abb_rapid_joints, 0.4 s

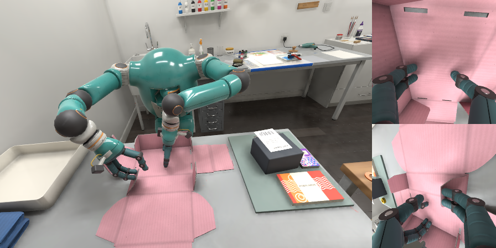R joints 112 46 -58 55 -74 83 -55, 671 -67 877, 1 52 -85, -2 -85 -52, 34, tips 0 -29 145, 12 23 146, -12 22 146. L joints 116 47 -73 85 -80 80 62, 557 14 821, -4 -24 -97, 100 -1 -4, 65, tips 0 42 146, 12 -41 147, -12 -40 147. Torso joints 330. Base. Camera 1044 119 1293, -83 -2 -56, 4 99 -9
T_ROB_R: MoveAbsJ [112.0,45.5,-58.0,54.7,-73.7,82.9,-55.4], vmax, fine, tool0;
T_ROB_R: g_MoveTo 34.5;
T_ROB_R: Set_thumb [0.0,-28.8,145.5];
T_ROB_R: Set_index [11.5,23.0,146.3];
T_ROB_R: Set_middle [-11.5,22.4,146.0];
T_ROB_L: MoveAbsJ [115.6,46.9,-73.0,84.6,-79.8,79.8,62.3], vmax, fine, tool0;
T_ROB_L: g_MoveTo 65.2;
T_ROB_L: Set_thumb [0.0,41.8,145.6];
T_ROB_L: Set_index [11.5,-40.6,146.7];
T_ROB_L: Set_middle [-11.5,-40.4,146.6];
Set_torso [329.9];
Set_base [0.0,0.0,0.0];

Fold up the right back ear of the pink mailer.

T_ROB_R: MoveAbsJ [110.2,42.0,-59.0,53.1,-75.1,79.6,-55.5], vmax, fine, tool0;
T_ROB_R: g_MoveTo 41.5;
T_ROB_R: Set_thumb [0.0,-29.0,145.5];
T_ROB_R: Set_index [11.5,30.1,147.6];
T_ROB_R: Set_middle [-11.5,28.0,147.1];
T_ROB_L: MoveAbsJ [114.3,46.4,-73.7,84.5,-80.7,78.4,62.0], vmax, fine, tool0;
T_ROB_L: g_MoveTo 64.8;
T_ROB_L: Set_thumb [0.0,42.2,146.1];
T_ROB_L: Set_index [11.5,-38.7,147.7];
T_ROB_L: Set_middle [-11.5,-40.8,146.6];
Set_base [0.0,-0.1,0.0];
